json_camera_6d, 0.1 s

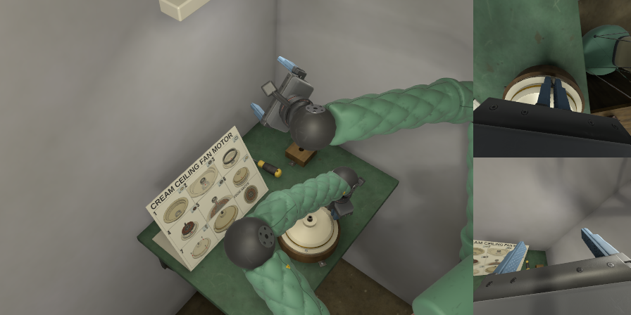R 74 -163 1088, -34 -51 79, 49 -81 -32, 110. L 336 195 1652, 4 60 80, 34 75 -57, 8. Camera 2392, -4 -60 -80
{"right": {"position": [0.074, -0.163, 1.088], "rotation": [-0.804, -0.276, -0.526, 0.486, -0.815, -0.316], "gripper": 0.110}, "left": {"position": [0.336, 0.195, 1.652], "rotation": [0.940, -0.294, 0.173, 0.339, 0.746, -0.573], "gripper": 0.008}}

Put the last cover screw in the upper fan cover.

{"right": {"position": [0.074, -0.163, 1.088], "rotation": [-0.805, -0.275, -0.526, 0.486, -0.814, -0.317], "gripper": 0.110}, "left": {"position": [0.337, 0.198, 1.656], "rotation": [0.940, -0.294, 0.172, 0.338, 0.747, -0.573], "gripper": 0.000}}
